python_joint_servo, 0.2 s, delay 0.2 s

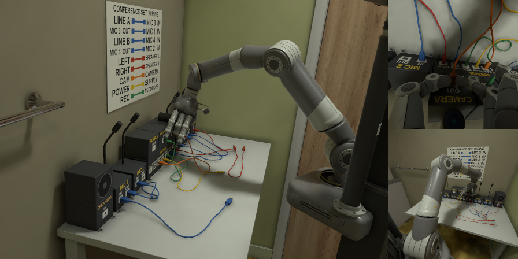R joints -42 36 -34 81 17 74 -157, 670 273 121, 10 26 -96, -71 69 11, 9, tips 0 -17 158, 30 94 176, 0 15 161, -30 96 176. Torso joints 562. Camera -430 1059 574, 74 -60 -30, -61 -79 7
arm.servo_j([-0.728, 0.637, -0.599, 1.410, 0.292, 1.292, -2.745])
arm.gripper.move(0.009)
arm.move_thumb(0.000, -0.017, 0.158)
arm.move_index(0.030, 0.094, 0.176)
arm.move_middle(0.000, 0.015, 0.161)
arm.move_ring(-0.030, 0.096, 0.176)
torso.move(0.562)

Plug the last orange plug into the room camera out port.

arm.servo_j([-0.738, 0.617, -0.602, 1.438, 0.295, 1.269, -2.730])
arm.gripper.move(0.014)
arm.move_thumb(0.000, -0.020, 0.158)
arm.move_middle(0.000, 0.018, 0.161)
arm.move_ring(-0.030, 0.097, 0.176)
